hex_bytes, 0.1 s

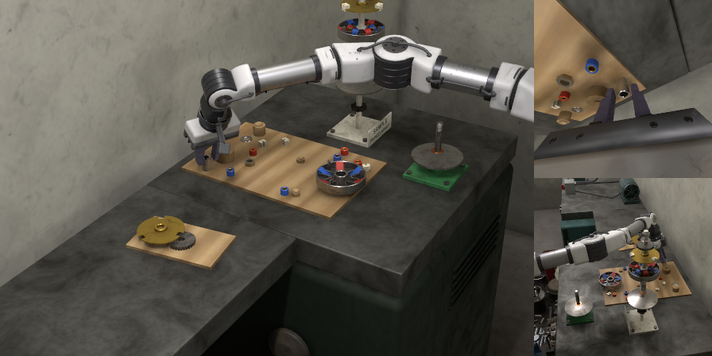R -163 951 1642, -20 91 36, -87 1 -49, 28. Base. Camera 1856, -2 52 85, 100 3 0

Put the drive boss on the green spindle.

81780481C800800800BED800800800
